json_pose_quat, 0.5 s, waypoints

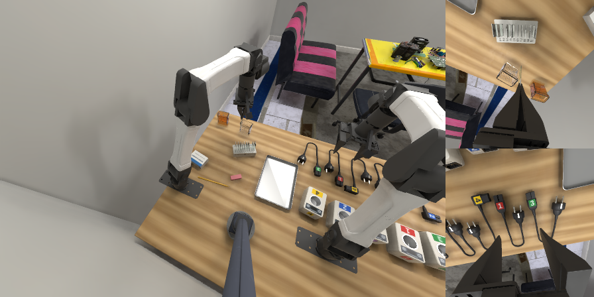R 399 -296 127, -2 4 -100, 1 100 4, 75. L 394 149 166, 12 4 -99, -30 95 0, 0. Camera -94 29 634, 52 23 -82, 40 -92 0
{"right": {"position": [0.399, -0.296, 0.127], "rotation": [0.008, -0.003, -1.000, -0.019], "gripper": 0.075}, "left": {"position": [0.394, 0.149, 0.166], "rotation": [0.064, -0.150, 0.987, 0.009], "gripper": 0.000}}

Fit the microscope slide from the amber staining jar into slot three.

{"left": {"position": [0.356, 0.085, 0.158], "rotation": [0.065, -0.224, 0.972, 0.007]}}
